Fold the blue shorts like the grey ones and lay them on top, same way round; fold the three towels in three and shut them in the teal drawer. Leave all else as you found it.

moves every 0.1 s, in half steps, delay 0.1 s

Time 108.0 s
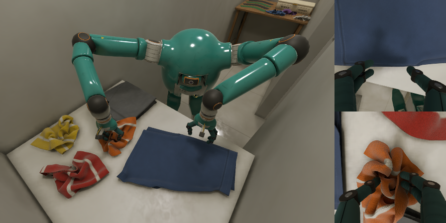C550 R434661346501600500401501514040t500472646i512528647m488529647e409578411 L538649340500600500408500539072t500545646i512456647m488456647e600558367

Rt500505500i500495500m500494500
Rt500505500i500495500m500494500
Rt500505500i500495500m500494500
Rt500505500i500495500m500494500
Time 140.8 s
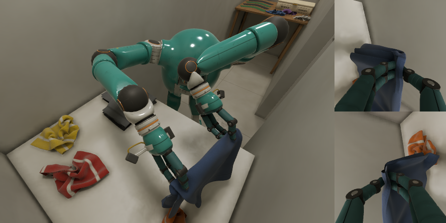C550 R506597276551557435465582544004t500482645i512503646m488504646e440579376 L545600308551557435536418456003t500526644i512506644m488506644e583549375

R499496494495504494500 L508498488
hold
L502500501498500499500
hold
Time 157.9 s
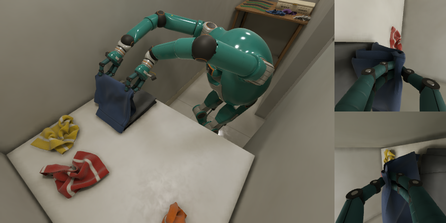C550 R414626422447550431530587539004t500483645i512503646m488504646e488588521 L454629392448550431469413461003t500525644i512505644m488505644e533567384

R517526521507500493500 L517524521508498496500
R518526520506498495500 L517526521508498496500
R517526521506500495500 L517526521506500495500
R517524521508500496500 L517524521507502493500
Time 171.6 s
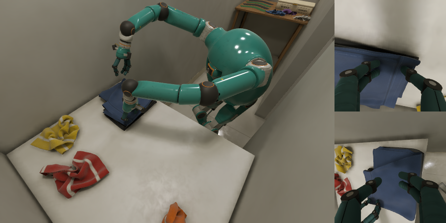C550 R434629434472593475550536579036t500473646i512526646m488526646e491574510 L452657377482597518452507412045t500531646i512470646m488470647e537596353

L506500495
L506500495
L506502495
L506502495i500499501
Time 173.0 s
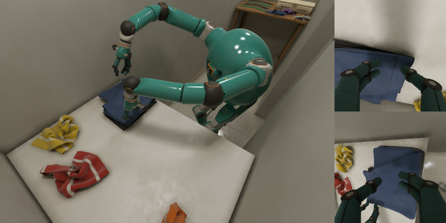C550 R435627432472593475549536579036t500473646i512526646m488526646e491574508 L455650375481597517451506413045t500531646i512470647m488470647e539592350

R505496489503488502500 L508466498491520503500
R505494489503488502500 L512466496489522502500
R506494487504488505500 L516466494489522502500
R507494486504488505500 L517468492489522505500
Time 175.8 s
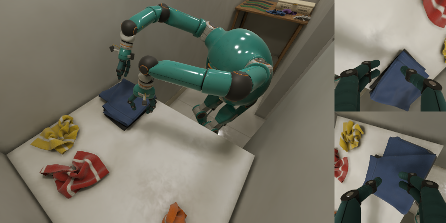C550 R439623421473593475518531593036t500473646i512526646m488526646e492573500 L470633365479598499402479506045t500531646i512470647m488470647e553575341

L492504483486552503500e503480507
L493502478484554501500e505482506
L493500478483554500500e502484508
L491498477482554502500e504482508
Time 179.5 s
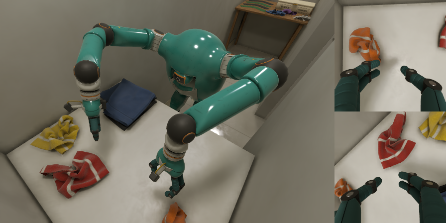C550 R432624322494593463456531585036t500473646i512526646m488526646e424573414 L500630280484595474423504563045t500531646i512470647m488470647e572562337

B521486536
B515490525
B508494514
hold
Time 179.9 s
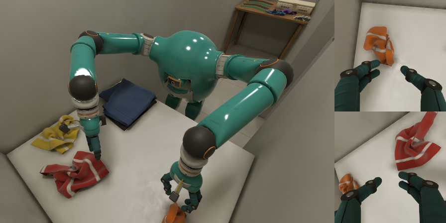C550 R437624308497593463448530580036t500473646i512526646m488526646e420573401 L508630272486595472417504555045t500531646i512470647m488470647e574562336

hold
hold
hold
L498502499
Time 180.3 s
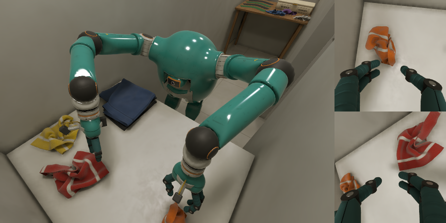C550 R437623308497593463448531579036t500473646i512526646m488526646e420573401 L509629273486595472416504555045t500531646i512470647m488470647e574562336

hold
hold
L497506486499502502500t500496500i500504500m500503500
L492512473499504502500t500489500i500506500m500511500
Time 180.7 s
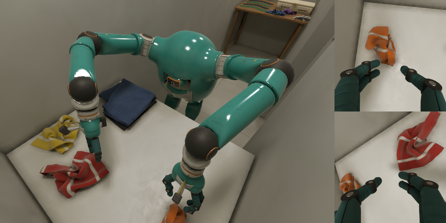C550 R437623308497593462448531579036t500473646i512526646m488526646e420573401 L509630272486595472417504555045t500531646i512470647m488470647e574563336

L491518467501506503500t500493500i500506500
L491520467499506504500t500494500i500506500m500505500
L491524467497506505500t500497500i500506500m500504500
L490526469497508505500t500493498i500505498m500504499
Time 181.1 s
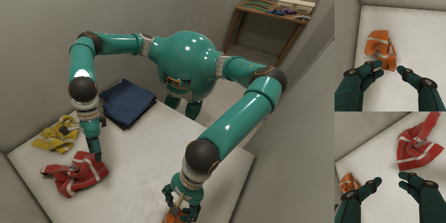C550 R437623308497593463448531579036t500473646i512526646m488526646e420573401 L507634265483595472419502558028t500522646i512477647m488479647e570569333

L489528473499508504500t500498500i500503500m500502500
L490530476499506504500i500501500
L492532480498504503500t500502501
L491534484499504502500
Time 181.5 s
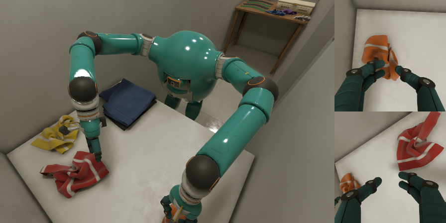C550 R437623308497593463448531579036t500473646i512526646m488526646e420573401 L504640259478594473422500563022t500520645i512480647m488481647e567576330

L490534486499502502500
L492534487
L494534491
L496532495
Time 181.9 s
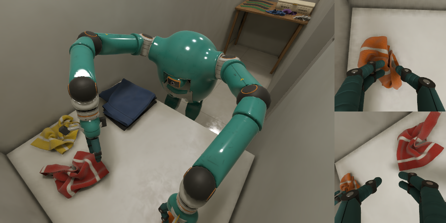C550 R437623308497593463448531579036t500473646i512526646m488526646e420573401 L503648257477593473423500564023t500520646i512480647m488481647e564582329

L497518498
hold
hold
hold
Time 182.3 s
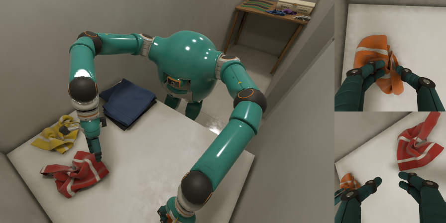C550 R437623308497593463448531579036t500473646i512526646m488526646e420573401 L502651256477593472423500564023t500520646i512480647m488481647e563583329

L499506497
L498512496
L496516495
L496516495
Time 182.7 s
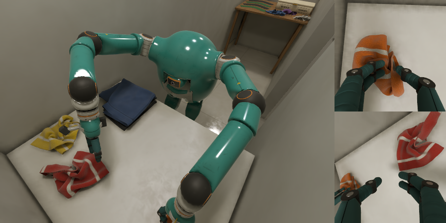C550 R437623308497593463448531579036t500473646i512526646m488526646e420573401 L501653255477593472423500564023t500520646i512480647m488481647e562585328

L498518496
L498518496
L496516495
L496514495
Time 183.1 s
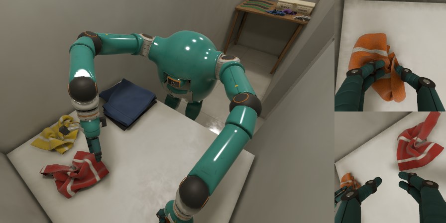C550 R437623308497593463448531579036t500473646i512526646m488526646e420573401 L501658254477593472423500564023t500520646i512480647m488481647e560587328

L499510497
hold
hold
L500500500
Lm500499500
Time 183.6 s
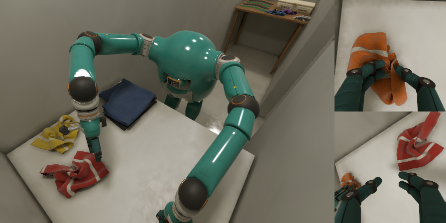C550 R437623308497593463448531579036t500473646i512526646m488526646e420573401 L501658254477593472423500564023t500520646i512480647m488481646e560588328

Lt500495500i500505500m500504500
Lm500505500
Lt500494500i500505500
Lt500494500i500506500m500505500
Lt500494500i500505500m500505500
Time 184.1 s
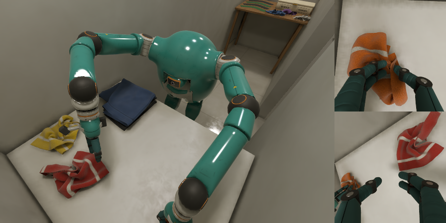C550 R437623308497593463448531579036t500473646i512526646m488526646e420573401 L501658254477593472423500564011t500514646i512486647m488486647e560588328

Lt500494500i500506500m500505500
Lt500494500i500506500m500505500
Lt500494500i500506500m500505500
Lt500494500i500506500m500506500
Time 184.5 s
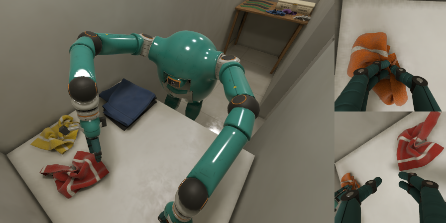C550 R437623308497593463448531579036t500473646i512526646m488526646e420573401 L501658254477593472423500564000t500507646i512493647m488490647e560588328

Lt500494499i500506499m500507499
Li500506500m500508499
Lm500508499
Lt500493497i500505498m500506498
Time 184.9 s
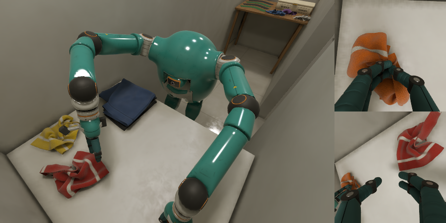C550 R437623308497593463448531579036t500473646i512526646m488526646e420573401 L501658254477593472423500564000t500504646i512496648m488496648e560588328

Lt500481490i500514492m500513493
Lt500472483i500521487m500520488
Lt500472481i500523486m500520487
Li500522487m500519488
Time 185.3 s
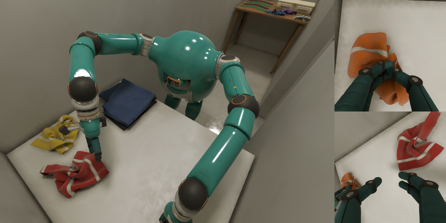C550 R437623308497593463448531579036t500473646i512526646m488526646e420573401 L501658254477593472423500564000t500499644i512499646m488499645e560588328

Lt500476483i500521488m500519489
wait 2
L500494500t500482487i500515491m500514492
L500486500t500500496i500499497m500499498
L502480501t500516501i500486501m500482502
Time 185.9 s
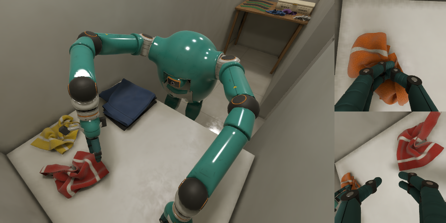C550 R437623308497593463448531579036t500473646i512526646m488526646e420573401 L501657254477593472423500564000t500497643i512501645m488500645e560588328

L501480503t500522502i500480501m500482501
L501480503t500521504m500482503
L501480503t500519503i500483502m500486502
L499478502i500490501m500491501
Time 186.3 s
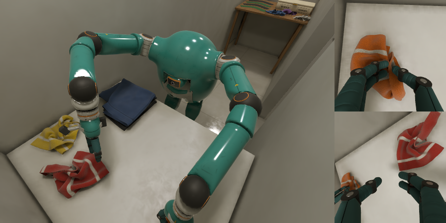C550 R437623308497593463448531579036t500473646i512526646m488526646e420573401 L501653255477593472423500564018t500518645i512483646m488483646e561585328

L498478503
L495480504
L495482504
L495484504e492484504
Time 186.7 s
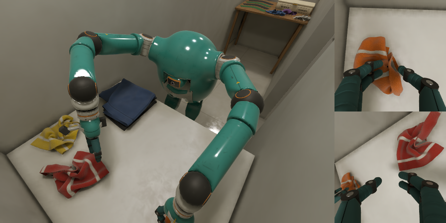C550 R437623308497593463448531579036t500473646i512526646m488526646e420573401 L500648255477593472423500564033t500526646i512476646m488476647e561583329

L495486504e491486503
L496492502e494494501
L499500502e497502498
hold
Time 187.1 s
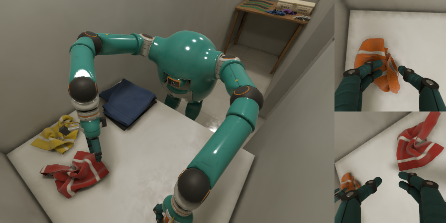C550 R437623308497593462448531579036t500473646i512526646m488526646e420573401 L499646256477593472423500564033t500526646i512476646m488475647e560581330

L502502501501500498500
hold
hold
hold
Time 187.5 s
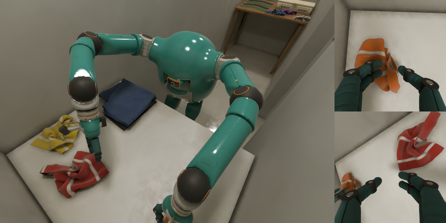C550 R437623308497593462448531579036t500473646i512526646m488526646e420573401 L499646256478594473423500564033t500526646i512476646m488475647e560581330

hold
L497502501495506497500t500495500i500504500m500505500
L496502502491510492500
L495502504491512489500t500495500i500504500m500505500
L495504504489514488500t500499500i500501500m500501500
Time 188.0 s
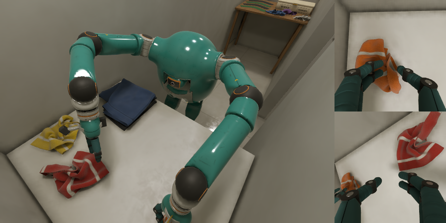C550 R437623308497593463448531579036t500473646i512526646m488526646e420573401 L499646256480593470426506567026t500522646i512479646m488479647e559580330

L496506502487516487500t500493498i500505499m500506498
L496508502487516487500t500498500i500503500m500502500
L498510503487516487500t500495498i500504499m500504499
L496512502487516487500t500502501i500500501m500499501
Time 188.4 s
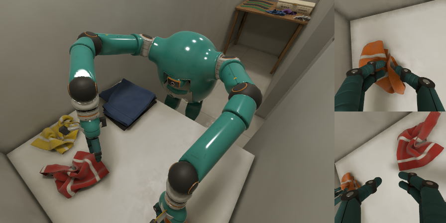C550 R437623308497593463448531579036t500473646i512526646m488526646e420573401 L498648257485592464436519575018t500517645i512482646m488483646e558578331

L496512502487516487500
L499514502487516487500
L499516502487516487500
L499518502487516484500
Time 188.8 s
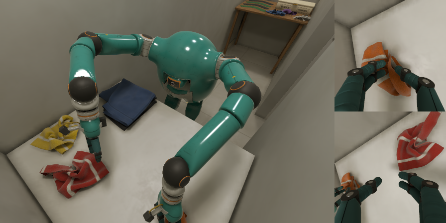C550 R437623308497593463448531579036t500473646i512526646m488526646e420573401 L498651257490589456449533579020t500519645i512482647m488482647e557577331

L498516499487516487500e499506497
L498514499491514489500e502512494
L501518496495508494500e495510497
L500522493e493516495
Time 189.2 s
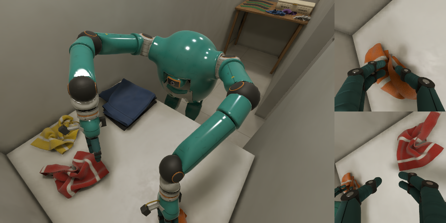C550 R437623308497593462448531579036t500473646i512526646m488526646e420573401 L498654257493587450462544581020t500519646i512482647m488482647e556579331

L499518487e495518497
L499518487
L497510493
hold
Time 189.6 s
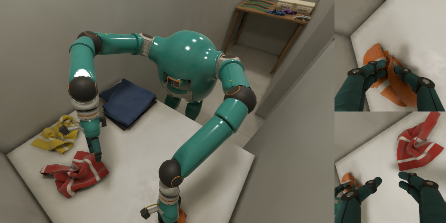C550 R437623308497593462448531579036t500473646i512526646m488526646e420573401 L497658254493586450462544581020t500519646i512482647m488482647e555582330

hold
hold
L499506494
L497512491
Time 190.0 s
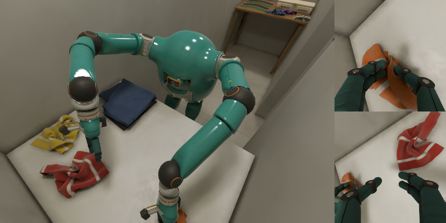C550 R437623308497593463448531579036t500473646i512526646m488526646e420573401 L497659254493586450462544581020t500519646i512482647m488482647e554583330

L497516491
L498516489
L495514489
L497512491
